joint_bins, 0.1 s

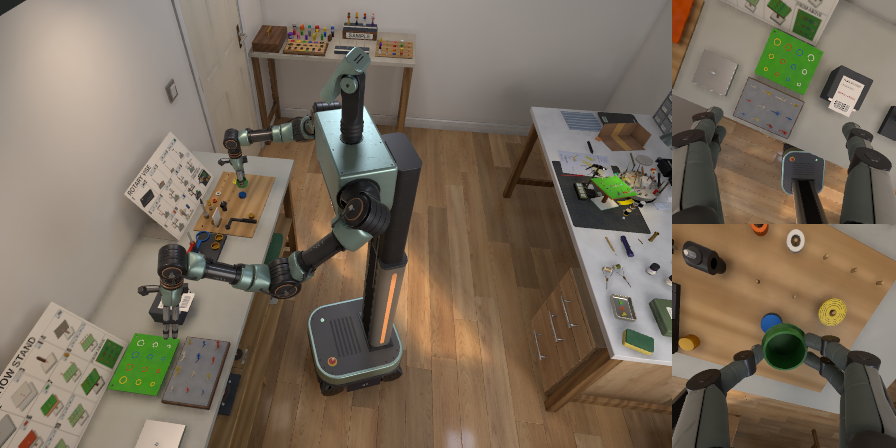R joints 4 48 78 47 -85 80, 423 -551 97, 0 -2 -100, 2 -100 2, 40, tips 0 -29 145, 12 29 147, -12 29 146. L joints 44 0 84 0 -110 90, 654 236 324, 29 0 -96, 0 -100 0, 126, tips 0 75 145, 12 -74 147, -12 -74 147. Torso joints 891. Base. Camera 324 923 1384, -16 -64 -75, -97 24 0

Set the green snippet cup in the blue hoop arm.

138 117 131 117 117 126 51 128 128 128 128 128 128 128 128 128 128 128 128 128 128 128 255 128 128 128 128 128 128 128 128 128 128 128 128 128
